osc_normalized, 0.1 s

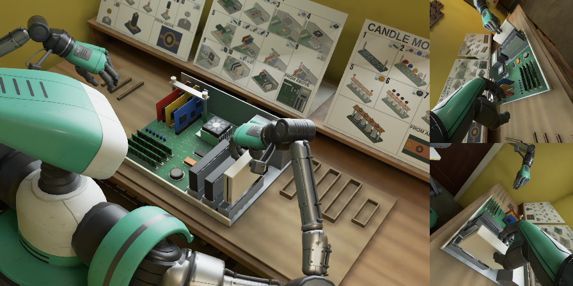R 457 -148 170, 22 13 -97, -1 99 13, 20, tips 16 30 124, 24 65 125, 6 65 125, -10 43 56, -22 42 50. L 428 308 204, 36 9 -93, -36 93 -5, 30, tips 14 -24 124, 24 -69 125, 7 -70 125, -10 -40 66, -21 -39 60. Base. Camera -281 -623 1026, 58 45 -68, 61 -79 0

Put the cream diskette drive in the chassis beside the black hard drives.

[-0.005, 0.009, -0.007, 0.000, 0.000, 0.000, 0.88, 0.000, 0.000, 0.000, 0.000, 0.000, 0.000, 0.000, 0.000, 0.000, 0.000, 0.000, 0.000, 0.000, 0.000, 0.000, 0.000, 0.000, 0.000, 0.000, 0.000, 0.000, 0.37, 0.000, 0.000, 0.000, 0.000, 0.000, 0.000, 0.000, 0.000, 0.000, 0.000, 0.000, 0.000, 0.000, 0.000, 0.000, 0.000, 0.000, 0.000]
